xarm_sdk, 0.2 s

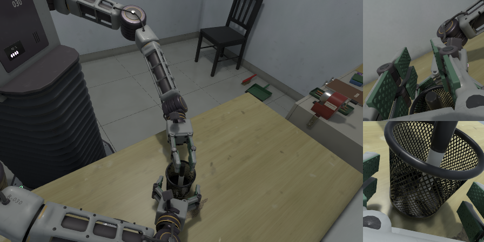R 697 -240 45, 5 92 -38, 100 -5 0, 112. L 701 -230 175, 31 -95 -5, -95 -31 0, 32. Camera 693 -564 681, -4 70 -71, 98 16 10
right.set_servo_cartesian([696.8, -239.9, 45.4, 179.5, -67.5, 87.4])
right.set_gripper_position(850)
left.set_servo_cartesian([701.2, -230.0, 175.5, -175.1, -87.4, -77.1])
left.set_gripper_position(245)

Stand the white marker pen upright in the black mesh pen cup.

right.set_servo_cartesian([695.8, -249.1, 46.1, 179.4, -67.4, 87.4])
left.set_servo_cartesian([691.5, -198.3, 208.6, -174.8, -87.3, -77.5])
left.set_gripper_position(427)
